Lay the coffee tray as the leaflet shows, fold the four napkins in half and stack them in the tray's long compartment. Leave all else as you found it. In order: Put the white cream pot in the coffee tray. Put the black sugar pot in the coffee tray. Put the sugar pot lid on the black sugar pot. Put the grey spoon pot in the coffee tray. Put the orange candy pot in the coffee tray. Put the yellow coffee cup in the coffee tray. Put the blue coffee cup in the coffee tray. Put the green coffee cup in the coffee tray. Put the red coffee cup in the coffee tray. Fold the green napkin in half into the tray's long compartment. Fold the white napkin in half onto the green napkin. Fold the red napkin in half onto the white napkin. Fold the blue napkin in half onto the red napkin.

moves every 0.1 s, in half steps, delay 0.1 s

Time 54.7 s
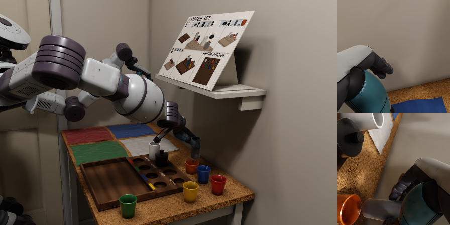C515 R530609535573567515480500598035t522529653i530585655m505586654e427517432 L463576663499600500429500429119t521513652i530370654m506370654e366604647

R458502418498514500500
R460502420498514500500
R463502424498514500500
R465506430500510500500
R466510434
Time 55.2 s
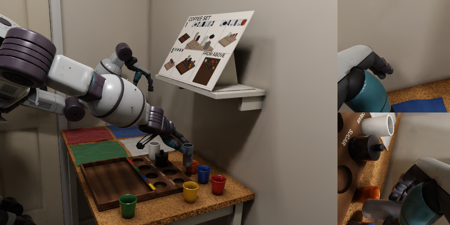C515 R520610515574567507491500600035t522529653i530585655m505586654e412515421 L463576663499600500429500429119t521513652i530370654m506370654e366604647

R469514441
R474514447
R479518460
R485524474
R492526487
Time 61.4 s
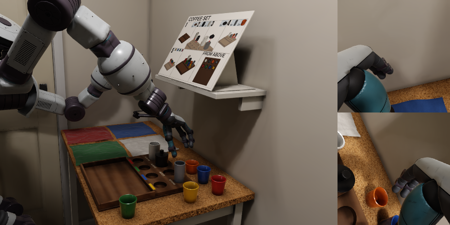C515 R518608522528595486560494580086t521505654i530611655m506611655e424480460 L463576663499600500429500429119t521513652i530370654m506370654e366604647

R523518521516528512500
R525518521516528514500
R523518523516528514500
R525516521516528512500
R520516520516526512500
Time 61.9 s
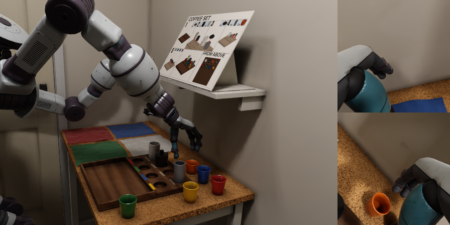C515 R523613527515599493577493564086t521505654i530611655m506611655e430481467 L463576663499600500429500429119t521513652i530370654m506370654e366604647

R520516516513522511500
R516514516511520509500
R518516514507516505500
R520518514504510504500
R517518510502504502500
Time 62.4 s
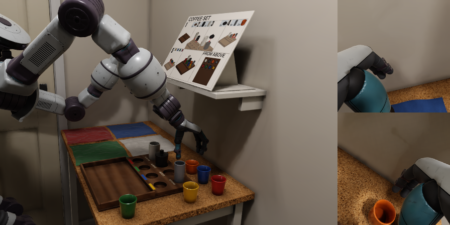C515 R527617532506600501588494547086t521505654i530611655m506611655e435483474 L463576663499600500429500429119t521513652i530370654m506370654e366604647

R515514506502502502500
R506508503
hold
hold
R500506500
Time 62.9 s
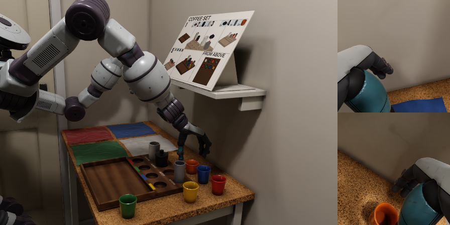C515 R530620534504600502589495545086t521505654i530611655m506611655e438486477 L463576663499600500429500429119t521513652i530370654m506370654e366604647

R502516502
R504526502
R504532502e514532480
R502532502e514534478
R500532500e513534476
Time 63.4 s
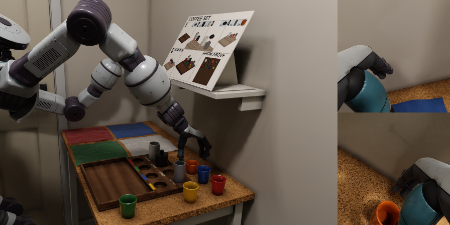C515 R530625534504600502589495545086t521505654i530611655m506611655e441492473 L463576663499600500429500429119t521513652i530370654m506370654e366604647

R500524500e510528479
R498520500e508522483
Re503512492
hold
R500500500
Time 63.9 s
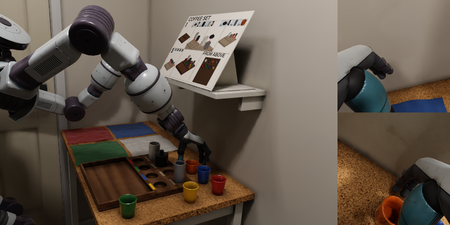C515 R530630534504600502589495545086t521505654i530611655m506611655e443496470 L463576663499600500429500429119t521513652i530370654m506370654e366604647

hold
hold
Rt500503500i500499500m500497500
Rt500506500i500495500m500493500
Rt500509500i500492500m500490500
Rt500511500i500490500m500489500
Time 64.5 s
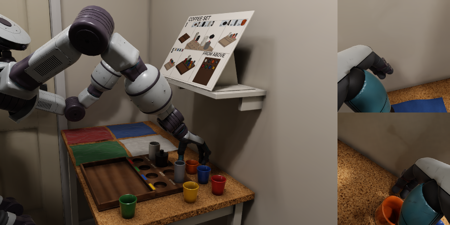C515 R530630534504600502589495545078t521509654i530608655m506607655e443496470 L463576663499600500429500429119t521513652i530370654m506370654e366604647

Rt500510500i500490500m500489500
Rt500509500i500490500m500489500
Rt500509500i500489500m500489500
Rt500497500i500489500m500489500
Rt500499499i500498499m500499499
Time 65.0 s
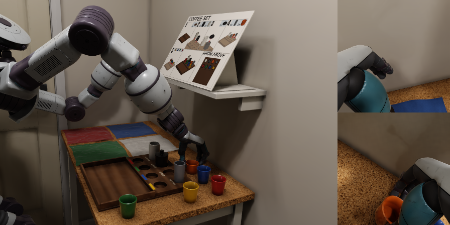C515 R530630534504600502589495545052t521519654i530592655m506591655e443496471 L463576663499600500429500429119t521513652i530370654m506370654e366604647

Rt500506499i500498499m500499499
Rt501515499i500497499m500500499
Rt501518498i499493499m500497499
Rt501515498i499492499m500496499
Rt501515497i499489498m500493498
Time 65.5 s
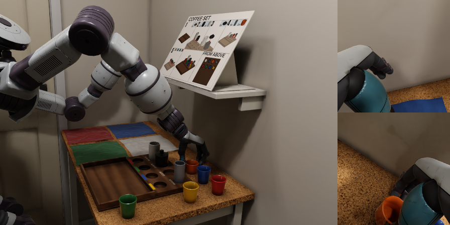C515 R530630534504600502589495545050t522521653i530592655m506592655e443496471 L463576663499600500429500429119t521513652i530370654m506370654e366604647

Rt500515498i500489498
hold
hold
R498492500
R498484498
